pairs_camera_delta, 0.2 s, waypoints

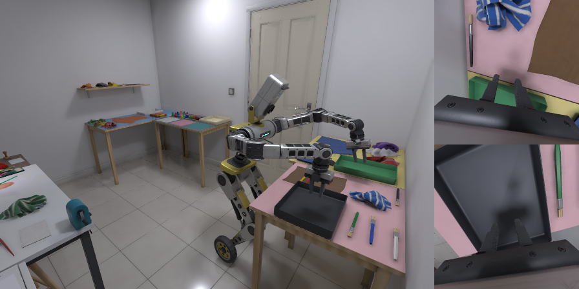R 464 226 992, 2 94 34, 70 23 -68, 34. L 831 91 1228, 24 96 17, -70 4 71, 33. Base. Camera 1429, -2 -94 -34

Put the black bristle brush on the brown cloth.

R: position x=+0 y=+0 z=+0 | L: position x=+0 y=+0 z=+0 | base forward=+7 left=+0 turn_left=+0.3
